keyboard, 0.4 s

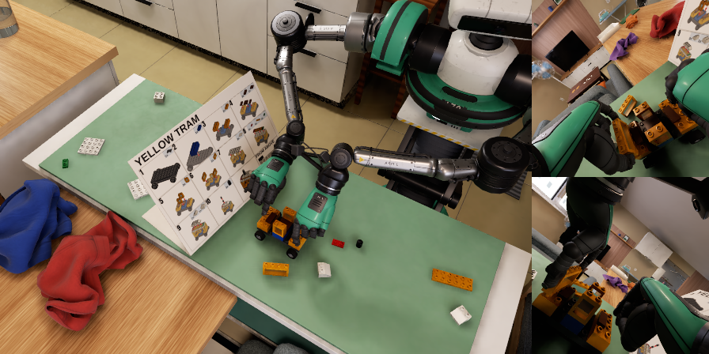R -3 925 624, -29 80 -53, -38 -61 -70, 0, tips 21 44 81, 17 48 125, 6 44 74, -10 41 66, -22 39 59. L 98 924 561, -2 100 1, 54 1 84, 39, tips 15 -10 124, 15 -82 125, 6 -45 63, -10 -43 56, -22 -42 51. Base. Camera 1017, 0 78 62, 100 0 0

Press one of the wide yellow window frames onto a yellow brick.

L> r2 w1 x15
